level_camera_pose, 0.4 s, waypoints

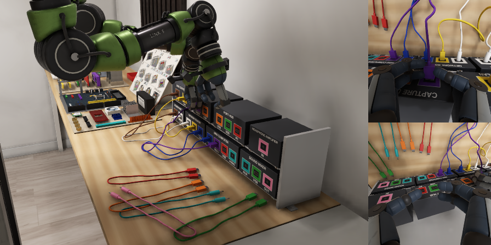R 81 289 893, 6 95 31, -45 -25 86, 27, tips 0 -22 129, 12 22 131, -12 22 131. L 29 383 1134, 6 99 -12, -31 13 94, 13, tips 0 15 127, 12 -16 131, -12 -15 131. Base. Camera 1305, 0 36 93, 100 0 0
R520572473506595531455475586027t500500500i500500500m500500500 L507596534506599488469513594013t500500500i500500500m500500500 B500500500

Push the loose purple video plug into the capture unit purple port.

R520572473506595531455475586028m500501500 L511595535507599488469513594000t500480484i500520487m500520487
